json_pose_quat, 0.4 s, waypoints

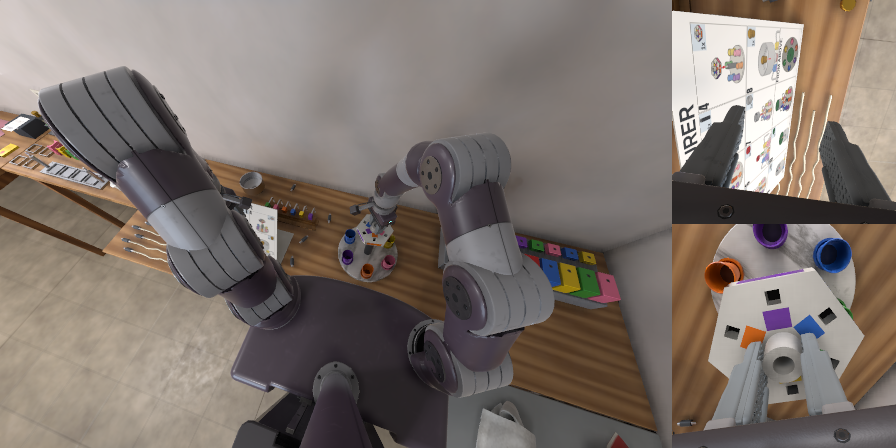R 400 -6 242, 0 0 -100, 77 64 0, 29. L 235 413 328, 0 0 -100, -100 8 0, 62. Base. Camera 5 21 920, 47 14 -87, 29 -96 0
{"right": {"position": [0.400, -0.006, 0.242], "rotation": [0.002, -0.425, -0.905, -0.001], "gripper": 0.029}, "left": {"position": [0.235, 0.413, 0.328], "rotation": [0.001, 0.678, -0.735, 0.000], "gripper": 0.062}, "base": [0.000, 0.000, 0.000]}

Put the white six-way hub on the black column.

{"right": {"position": [0.400, -0.006, 0.207], "rotation": [0.001, -0.425, -0.905, -0.002], "gripper": 0.000}}
